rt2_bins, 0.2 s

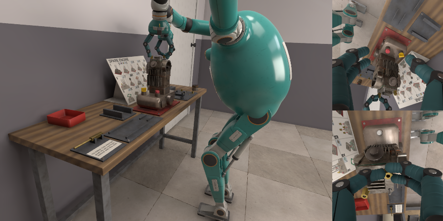R 413 74 976, 0 0 -100, -100 3 0, 3, tips 0 -12 129, 12 4 128, -12 12 131. L 327 326 1002, 11 -24 -97, 91 42 0, 63, tips 0 41 145, 12 -39 147, -12 -39 147. Base. Camera -89 1158 1063, 38 -86 -33, -91 -42 4

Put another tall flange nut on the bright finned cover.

0 126 128 128 127 128 37 255 128 128 128 128 128 128 128 128 128 128 128 128 128 128 128 127 128 128 128 128 128 128 128 128 128 128 128 128
